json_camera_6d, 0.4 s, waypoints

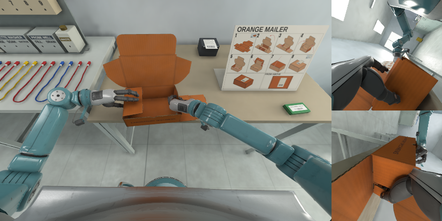R 52 -57 583, -1 -46 89, -100 1 -1, 0, tips 13 37 124, 21 51 125, 4 52 125. L -159 -36 511, 63 13 77, -76 33 56, 79, tips 14 -2 125, 21 -93 128, 4 -100 126. Base. Head 1 57. Camera 500, 0 -55 -84
{"right": {"position": [0.052, -0.057, 0.583], "rotation": [0.006, 0.890, 0.456, -1.000, 0.011, -0.009], "gripper": 0.000, "thumb": [0.013, 0.037, 0.124], "index": [0.021, 0.051, 0.125], "middle": [0.004, 0.052, 0.125]}, "left": {"position": [-0.159, -0.036, 0.511], "rotation": [0.179, 0.935, -0.305, -0.759, 0.328, 0.562], "gripper": 0.079, "thumb": [0.014, -0.002, 0.125], "index": [0.021, -0.093, 0.128], "middle": [0.004, -0.100, 0.126]}, "base": [0.000, 0.000, 0.000], "head": [0.017, 0.991]}

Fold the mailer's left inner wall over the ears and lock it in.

{"right": {"position": [0.052, -0.058, 0.585], "rotation": [0.001, 0.879, 0.476, -1.000, 0.008, -0.013], "gripper": 0.000, "thumb": [0.016, 0.045, 0.122], "index": [0.021, 0.048, 0.124], "middle": [0.004, 0.050, 0.124]}, "left": {"position": [-0.159, -0.036, 0.512], "rotation": [0.180, 0.935, -0.306, -0.759, 0.330, 0.561], "gripper": 0.074, "thumb": [0.015, -0.005, 0.125], "index": [0.021, -0.095, 0.127], "middle": [0.004, -0.098, 0.126]}, "base": [0.000, 0.000, 0.000], "head": [0.017, 0.991]}
